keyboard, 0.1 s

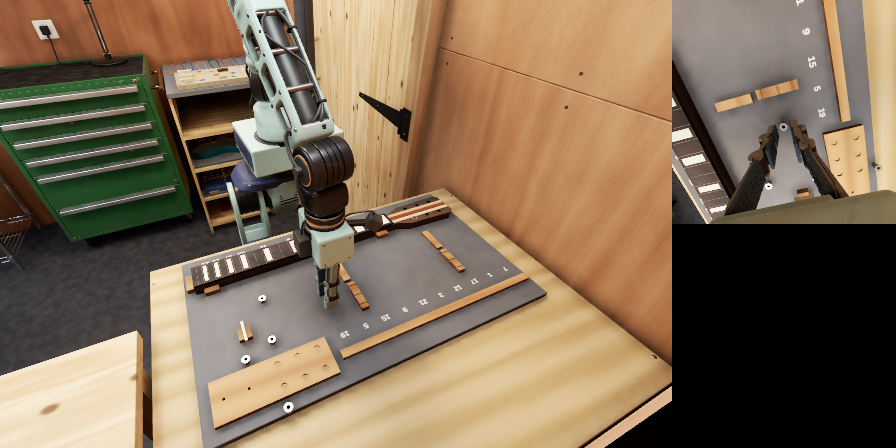R -19 508 405, 0 100 0, 41 0 -91, 22. Base. Camera 561, 0 64 77, 100 1 0

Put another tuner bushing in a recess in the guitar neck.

> f3
